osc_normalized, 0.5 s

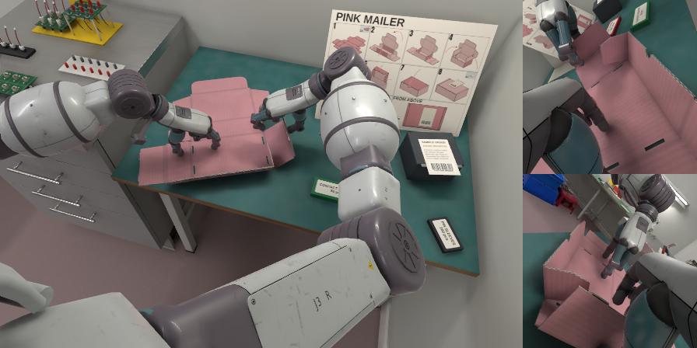R 722 -272 67, 12 23 -97, -27 94 19, 40, tips 22 15 140, 23 96 140, 9 55 93. L 646 -70 23, 9 4 -99, -45 89 0, 51, tips 20 -8 153, 21 -103 155, 9 -54 91. Base. Camera 103 -371 740, 56 12 -82, 21 -98 0

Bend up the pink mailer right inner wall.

[-0.043, 0.101, 0.034, -0.092, -0.028, -0.018, 0.65, 0.003, 0.029, -0.014, 0.000, 0.000, 0.000, 0.000, 0.000, 0.000, 0.000, 0.000, 0.000, 0.000, 0.000, 0.000, 0.13, 0.000, 0.000, 0.000, 0.000, 0.000, 0.000, 0.000, 0.000, 0.000, 0.000, 0.000, 0.000]
